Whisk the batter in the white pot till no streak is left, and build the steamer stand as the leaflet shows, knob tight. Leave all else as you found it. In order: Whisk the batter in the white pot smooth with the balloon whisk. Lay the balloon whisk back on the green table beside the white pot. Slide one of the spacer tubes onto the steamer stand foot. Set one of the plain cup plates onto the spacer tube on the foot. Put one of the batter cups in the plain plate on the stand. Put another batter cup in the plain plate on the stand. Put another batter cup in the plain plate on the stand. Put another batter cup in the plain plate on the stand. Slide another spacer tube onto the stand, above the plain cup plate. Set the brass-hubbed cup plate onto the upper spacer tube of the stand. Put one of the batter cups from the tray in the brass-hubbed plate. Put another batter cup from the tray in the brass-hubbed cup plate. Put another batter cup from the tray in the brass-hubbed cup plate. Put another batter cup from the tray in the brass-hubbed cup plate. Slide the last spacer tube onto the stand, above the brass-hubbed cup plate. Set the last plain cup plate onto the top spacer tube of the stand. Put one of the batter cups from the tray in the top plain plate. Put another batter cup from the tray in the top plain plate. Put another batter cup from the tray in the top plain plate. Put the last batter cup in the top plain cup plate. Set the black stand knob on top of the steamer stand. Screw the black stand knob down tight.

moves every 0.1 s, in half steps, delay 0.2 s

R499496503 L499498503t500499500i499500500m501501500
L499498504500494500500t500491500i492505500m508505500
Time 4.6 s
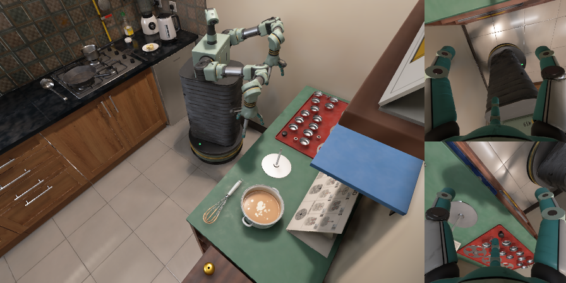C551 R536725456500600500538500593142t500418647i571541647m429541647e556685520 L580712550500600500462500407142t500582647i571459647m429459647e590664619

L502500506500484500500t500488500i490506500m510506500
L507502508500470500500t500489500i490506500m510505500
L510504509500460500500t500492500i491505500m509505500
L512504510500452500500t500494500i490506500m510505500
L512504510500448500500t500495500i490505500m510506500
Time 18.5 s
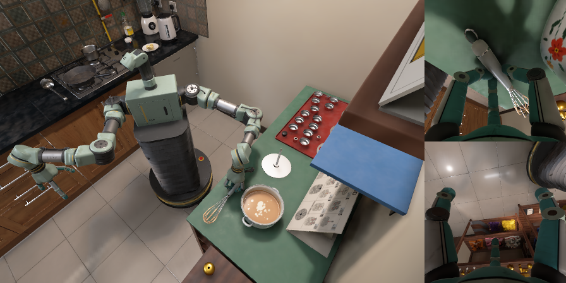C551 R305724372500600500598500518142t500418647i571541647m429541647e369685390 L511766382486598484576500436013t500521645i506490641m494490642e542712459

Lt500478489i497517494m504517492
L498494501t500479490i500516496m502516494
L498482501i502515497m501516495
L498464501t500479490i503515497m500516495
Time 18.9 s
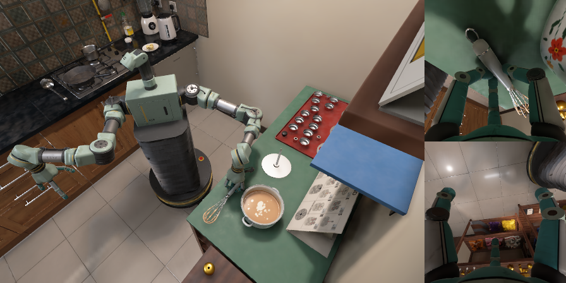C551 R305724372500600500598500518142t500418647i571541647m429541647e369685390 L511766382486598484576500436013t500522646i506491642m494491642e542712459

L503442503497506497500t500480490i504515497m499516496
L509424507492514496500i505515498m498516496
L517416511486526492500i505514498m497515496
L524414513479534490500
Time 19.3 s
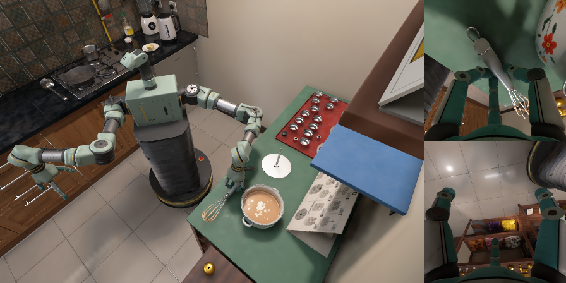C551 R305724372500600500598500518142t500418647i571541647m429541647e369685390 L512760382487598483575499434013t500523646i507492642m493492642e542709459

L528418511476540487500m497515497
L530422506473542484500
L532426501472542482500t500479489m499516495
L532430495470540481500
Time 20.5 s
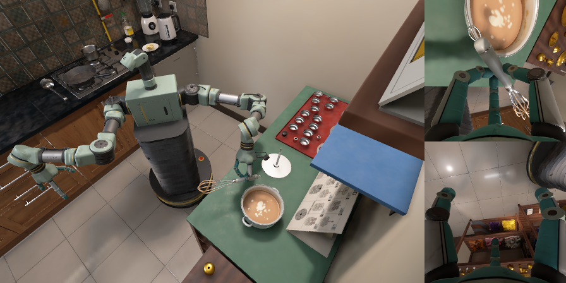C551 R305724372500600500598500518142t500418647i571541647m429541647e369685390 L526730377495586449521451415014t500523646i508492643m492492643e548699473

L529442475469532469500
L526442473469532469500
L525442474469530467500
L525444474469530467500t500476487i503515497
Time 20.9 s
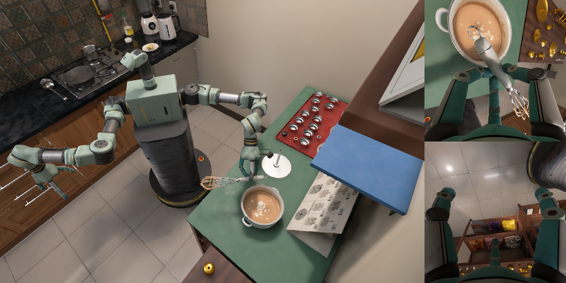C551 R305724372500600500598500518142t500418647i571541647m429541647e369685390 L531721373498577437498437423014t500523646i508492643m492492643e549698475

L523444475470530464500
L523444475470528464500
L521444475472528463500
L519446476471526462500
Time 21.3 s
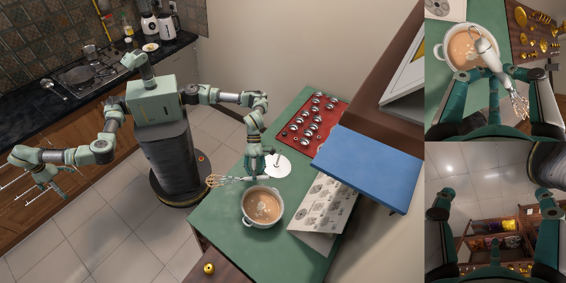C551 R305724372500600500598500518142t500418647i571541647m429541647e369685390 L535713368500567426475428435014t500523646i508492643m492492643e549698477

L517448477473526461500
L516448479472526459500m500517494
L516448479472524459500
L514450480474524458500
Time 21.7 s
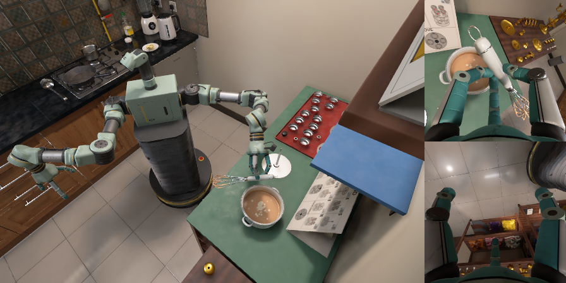C551 R305724372500600500598500518142t500418647i571541647m429541647e369685390 L538706364501556417452427451014t500523646i508492643m492492643e549698478

L512452481474522458500
L510454481476522458500
L509456484475520456500
L509458484477518455500
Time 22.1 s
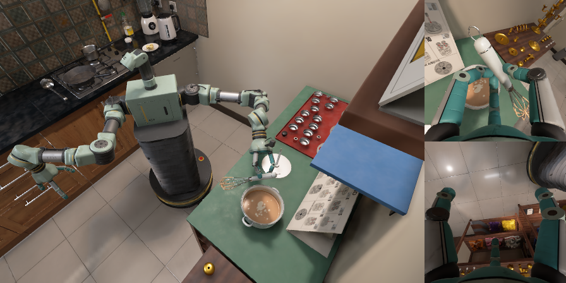C551 R305724372500600500598500518142t500418647i571541647m429541647e369685390 L540698361501544410432434467014t500523646i508492643m492492643e549698479

L508460486477518453500
L506464487478518453500
L504466488478516453500
L504468488480514452500
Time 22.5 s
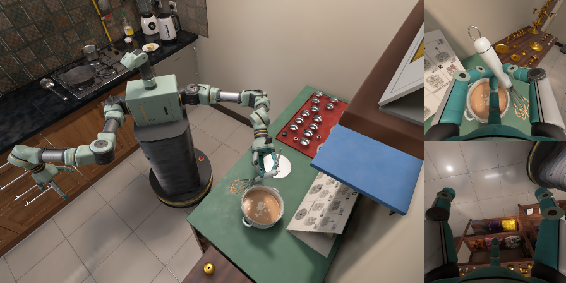C551 R305724372500600500598500518142t500418647i571541647m429541647e369685390 L542693358501533406416449481014t500523646i508492643m492492643e550699479

L502470489480514452500
L501474491482514451500
L499476492482512449500
L499478492482512451500
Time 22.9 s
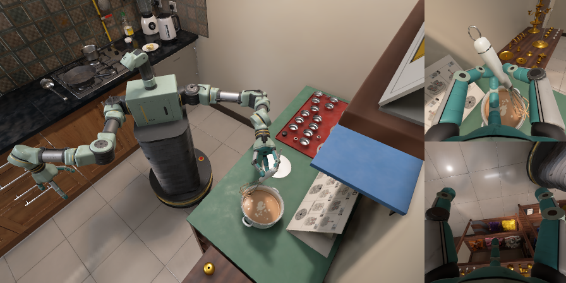C551 R305724372500600500598500518142t500418647i571541647m429541647e369685390 L543688356501523403405470492014t500523646i508492643m492492643e550699479

L499478492484510455500
L500482494486508461500
L499486496
L497490499495502485500
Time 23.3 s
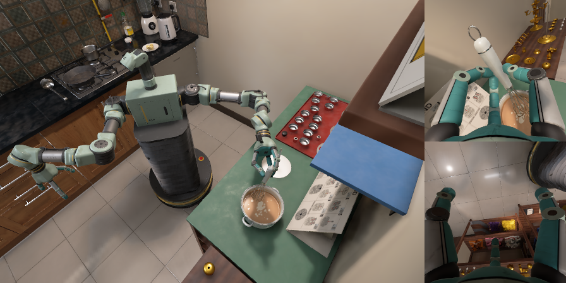C551 R305724372500600500598500518142t500418647i571541647m429541647e369685390 L543685354500514401400493499014t500523646i508492643m492492643e550699479

hold
hold
hold
hold
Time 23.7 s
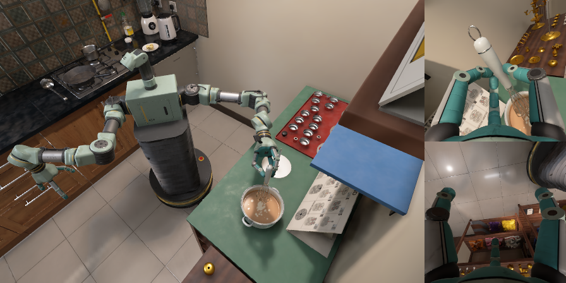C551 R305724372500600500598500518142t500418647i571541647m429541647e369685390 L543685354500512401400500500014t500523646i508492643m492492643e550700479

L497496503
hold
L495496504
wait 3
L497522503
L497550503
L496574506499500498500
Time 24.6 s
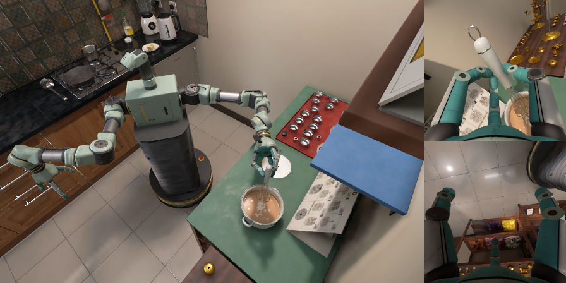C551 R305724372500600500598500518142t500418647i571541647m429541647e369685390 L543685354500512401400500500014t500523646i508492643m492492643e550700480

L498582505
L498582505
L497582503
L495580504
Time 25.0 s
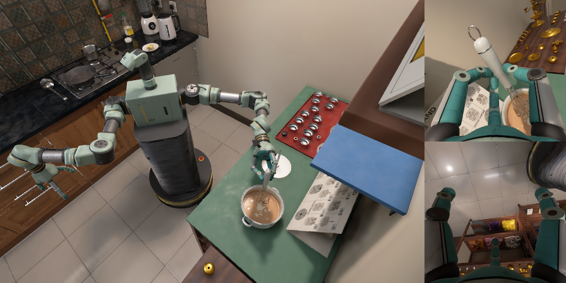C551 R305724372500600500598500518142t500418647i571541647m429541647e369685390 L543695354500512401400500500014t500523646i508492643m492492643e550704482

L499576503
L516556498502496499500e497520499
L532532499502492499500e498508494
L523512523500494500500
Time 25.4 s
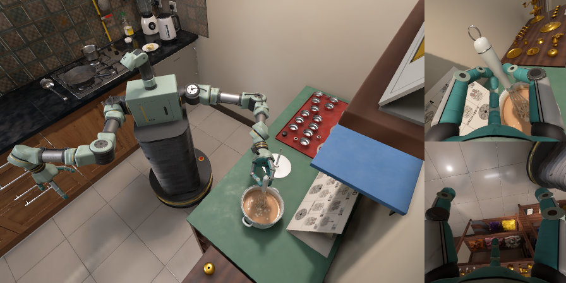C551 R305724372500600500598500518142t500418647i571541647m429541647e369685390 L543707355500512401400500500014t500523646i508492643m492492643e550709483

L499500549500502500500
L454498549500512500500
L421496522500518500500
L423496464
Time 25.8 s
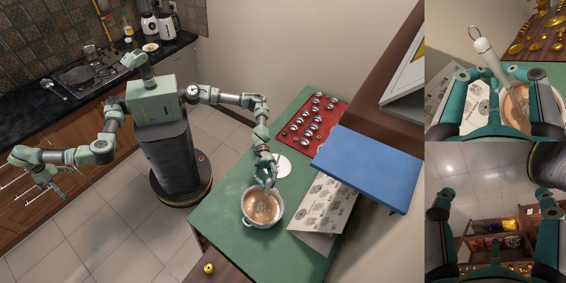C551 R305724372500600500598500518142t500418647i571541647m429541647e369685390 L546710358502512401400500498014t500523646i508492643m492492643e550708488

L457498416500506500500
L520498408500490500500
L572496435500480500500
L593494504500478500500
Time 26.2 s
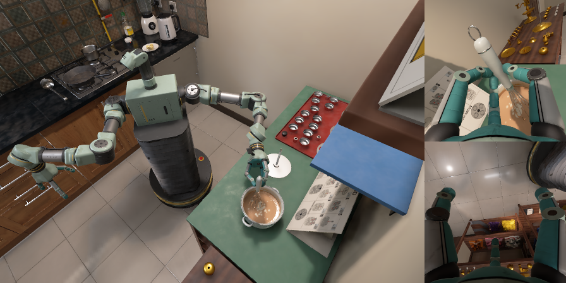C551 R305724372500600500598500518142t500418647i571541647m429541647e369685390 L537710353495512401400500505014t500523646i508492643m492492643e549710479

L584492567500482500500
L530494606499496498500
L468496612499510498500
L411496571499524498500
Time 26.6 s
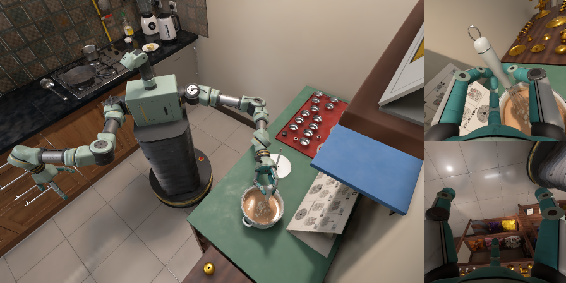C551 R305724372500600500598500518142t500418647i571541647m429541647e369684390 L550710352505513401400500495014t500523646i508492643m492492643e550709484

L380496520500528500500e501492504
L385498454500524500500
L415498407
L466498378500502500500
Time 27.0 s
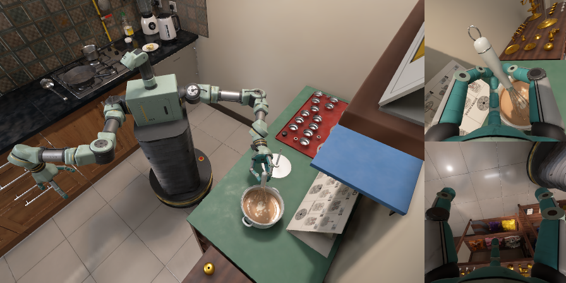C551 R305724372500600500598500518142t500418647i571541647m429541647e369685390 L539710362496512401400501504014t500523646i508492643m492492643e551708489

L519496376500488500500
L571494404500476500500
L608494446500470500500
L625494504500470500500
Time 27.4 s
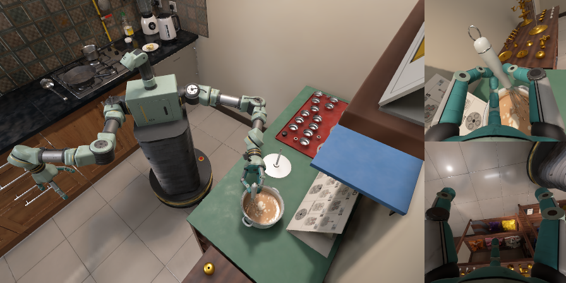C551 R305725371500600500598500518142t500418647i571541647m429541647e369685390 L534711345494512401400500506014t500523646i508492643m492492643e547711472

L622494554500474500500
L593496598
L555496629500492500500
L501496638499504498500
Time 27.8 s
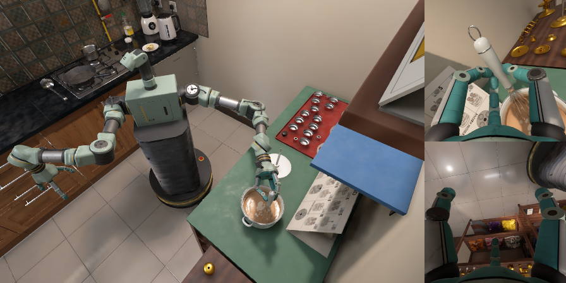C551 R305724372500600500598500518142t500418647i571541647m429541647e369684390 L552710345509513401400500491014t500523646i508492643m492492643e548711475

L452496630499514498500
L406496598500524500500
L374496558500530500500
L363498505500532500500
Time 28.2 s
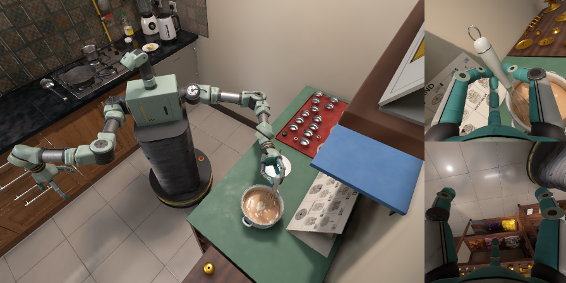C551 R305724372500600500598500518142t500418647i571541647m429541647e369685390 L554710364507512401400501493014t500523646i508492643m492492643e551706494

L369500456500530500500e495518440
L399498411e487526390
L435498379
L488496368500496500500
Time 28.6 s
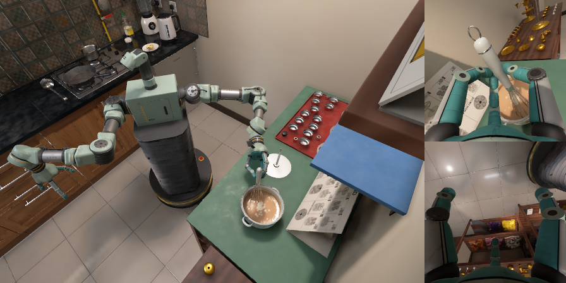C551 R305724372500600500598500518142t500418647i571541647m429541647e369685390 L535710365492512401400500508014t500523646i508492643m492492643e551708491

L534494373500484500500
L581494402500474500500
L613494442500468500500
L623496504500470500500
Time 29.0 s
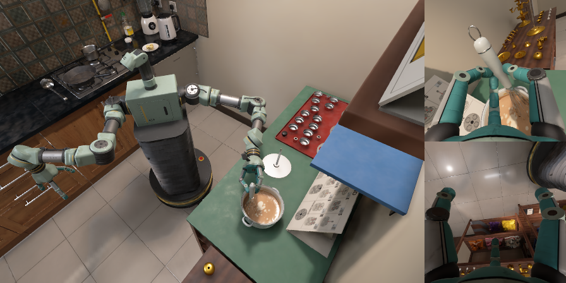C551 R305725372500600500598500518142t500418647i571541647m429541647e369685390 L533710346493512401400500507014t500523646i508492643m492492643e547711472

L613496553500476500500
L580496562500484500500
L545496547
L516494522
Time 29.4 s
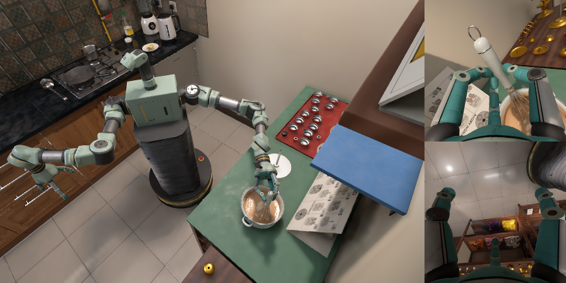C551 R305724372500600500598500518142t500418647i571541647m429541647e369685390 L550710345507513401400500493014t500523646i508492643m492492643e548711475

hold
hold
hold
hold
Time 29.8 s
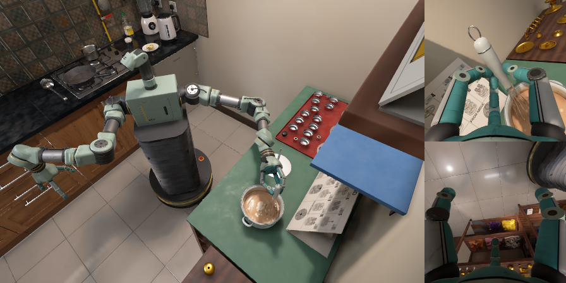C551 R305724372500600500598500518142t500418647i571541647m429541647e369685390 L554710348510513401400500490014t500523646i508492643m492492643e548710477

hold
hold
hold
hold
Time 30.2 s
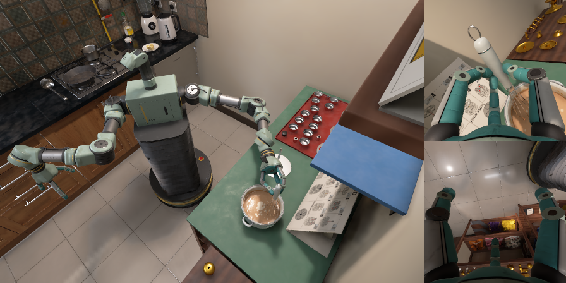C551 R305724372500600500598500518142t500418647i571541647m429541647e369685390 L554710349510513401400500490014t500523646i508492643m492492643e548710477

hold
hold
hold
hold
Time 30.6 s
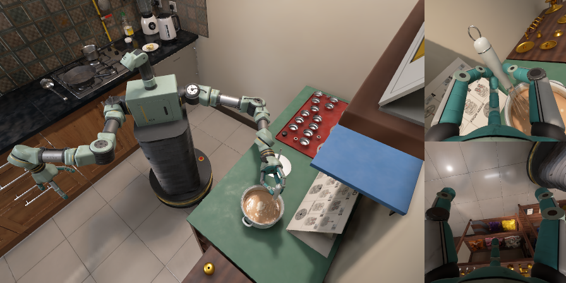C551 R305724372500600500598500518142t500418647i571541647m429541647e369685390 L554710348510513401400500490014t500523646i508492643m492492643e548710477

hold
hold
hold
hold
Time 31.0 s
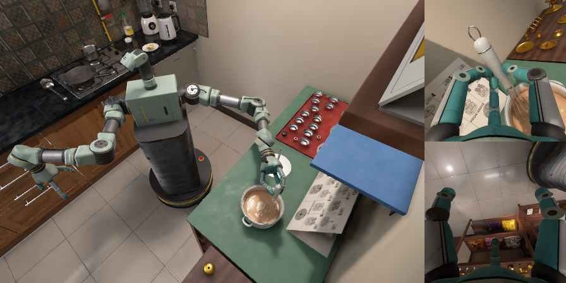C551 R305724372500600500598500518142t500418647i571541647m429541647e369685390 L554710348510513401400500490014t500523646i508492643m492492643e548710477

hold
hold
hold
hold
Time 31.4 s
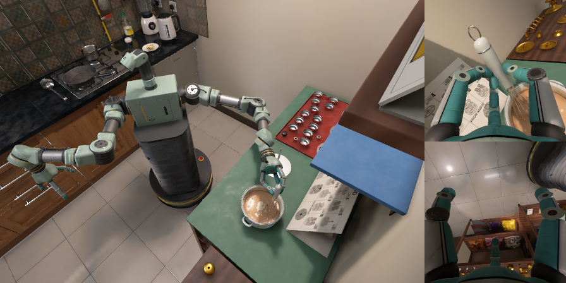C551 R305724372500600500598500518142t500418647i571541647m429541647e369685390 L554710348510513401400500490014t500523646i508492643m492492643e548710477

hold
hold
L511496547
L516496590497500499500
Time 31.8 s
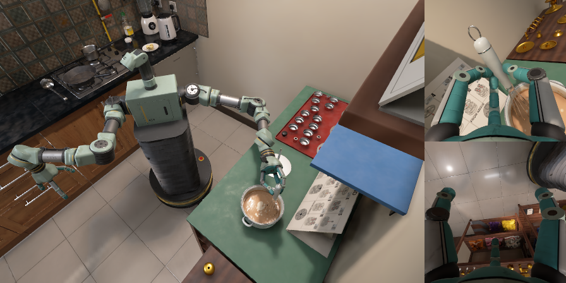C551 R305724372500600500598500518142t500418647i571541647m429541647e369685390 L554710348510513401400500490014t500523646i508492643m492492643e548710477

L494496624497506499500
L452496626497514499500
L405496594500524500500
L374496552500530500500
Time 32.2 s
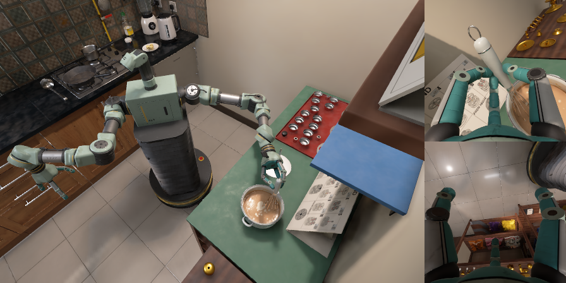C551 R305724372500600500598500518142t500418647i571541647m429541647e369685390 L556710360509512401400500491014t500523646i508492643m492492643e551708492

L364498496502532499500
L373498448500528500500e494520432
L404500405
L440498377
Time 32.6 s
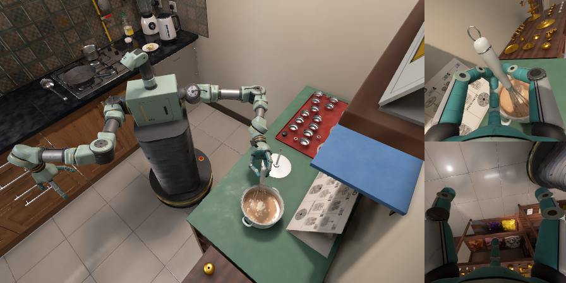C551 R305724372500600500598500518142t500418647i571541647m429541647e369685390 L539710367495512401400500505014t500523646i508492643m492492643e551707494

L494496368500496500500
L540494375500482500500
L585494407500472500500
L615494447500468500500
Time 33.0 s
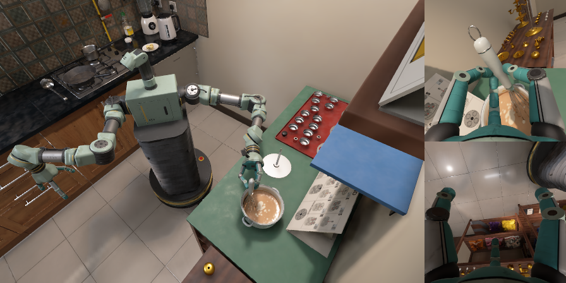C551 R305724372500600500598500518142t500418647i571541647m429541647e369685390 L531711350491512401400500510014t500523646i508492643m492492642e548711475

L631496503500468500500
L625494552500472500500
L596496599
L557496628500492500500
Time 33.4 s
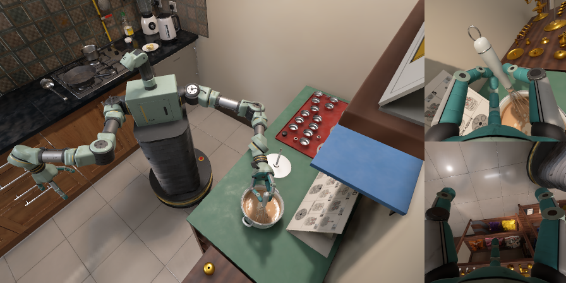C551 R305725372500600500598500518142t500418647i571541647m429541647e369685390 L547710342505512401400500495014t500523646i508492643m492492642e547712472

L503496637499504498500
L454494632499516498500
L407496600499524498500
L375496560500530500500
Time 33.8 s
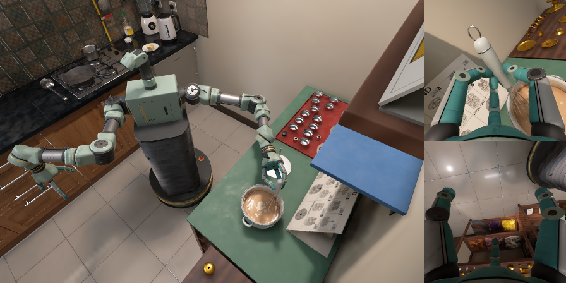C551 R305724372500600500598500518142t500418647i571541647m429541647e369685390 L556710359510512401401500490014t500523646i508492643m492492642e551708490

L362498506500532500500
L370498458500530500500e495518440
L398498412e488526392
L435498381e480530369
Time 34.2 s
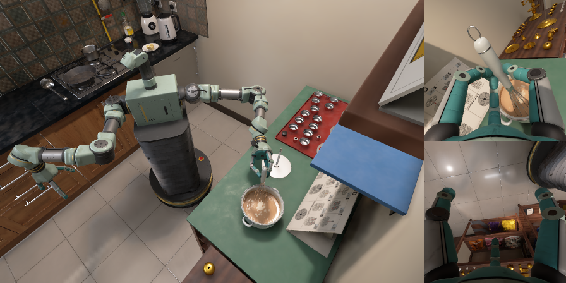C551 R305724372500600500598500518142t500418647i571541647m429541647e369685390 L539710368496512401400500504014t500523646i508492643m492492643e551707495

L486496367500498500500e472524359
L533494373502484499500
L579494401500474500500
L612494440500468500500
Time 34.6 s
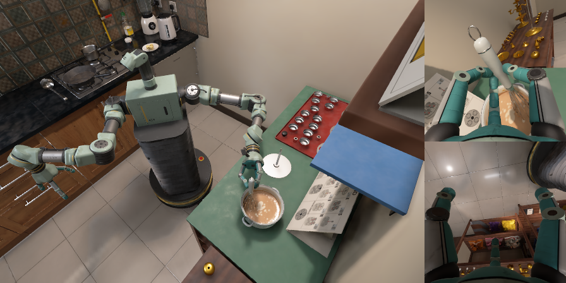C551 R305724372500600500598500518142t500418647i571541647m429541647e369685390 L531710351490512401400500510014t500523646i508492643m492492642e548711476

L628496494500468500500
L627496545500472500500
L600496593500480500500
L565496625500490500500
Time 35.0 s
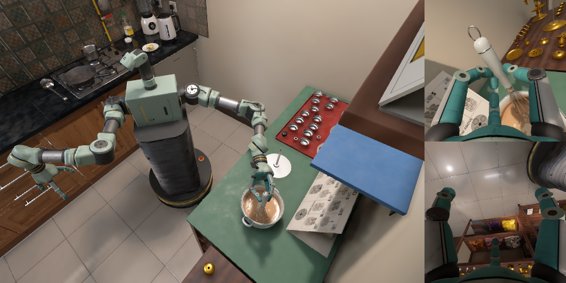C551 R305725372500600500598500518142t500418647i571541647m429541647e369685390 L546710341505512401400500495014t500523646i508492643m492492642e547712471

L512496638500502500500
L463496633500512500500
L412496604499522498500
L380496567500530500500
